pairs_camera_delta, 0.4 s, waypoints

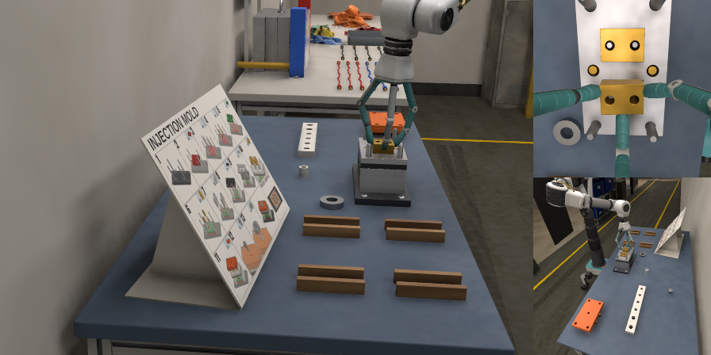R 261 -77 1485, -6 92 40, 81 28 -52, 37, tips 0 -31 199, 27 15 199, -11 7 199. Base. Camera 532, 1 -94 -33

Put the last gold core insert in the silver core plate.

position x=+2 y=+1 z=-2 rotation rx=+0.0 ry=+0.0 rz=+0.1 grip=-14 thumb thumb_x=+0 thumb_y=+13 thumb_z=-3 index index_x=-16 index_y=-13 index_z=-5 middle middle_x=+12 middle_y=-7 middle_z=-4 | base forward=+0 left=-1 turn_left=+0.0
